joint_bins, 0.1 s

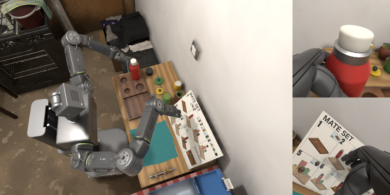R joints 124 18 -110 91 -94 69 -106, 568 -13 275, 0 0 -100, 100 0 0, 81, tips 13 -10 103, 18 89 104, 3 90 105, -11 90 102, -24 88 86. L joints 21 121 -62 116 39 21 114, 395 435 141, 29 -69 -67, -91 -40 1, 81, tips 13 11 103, 18 -91 104, 3 -89 105, -11 -89 102, -23 -83 88. Torso joints 639. Base. Camera 417 -397 1300, 3 44 -90, 99 -14 -4

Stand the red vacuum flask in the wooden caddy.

128 128 128 128 128 128 128 255 128 128 128 128 128 128 128 128 128 128 128 128 128 128 128 128 129 127 127 128 130 128 255 128 128 128 128 128 128 128 128 128 128 128 128 128 128 128 128 128 128 128
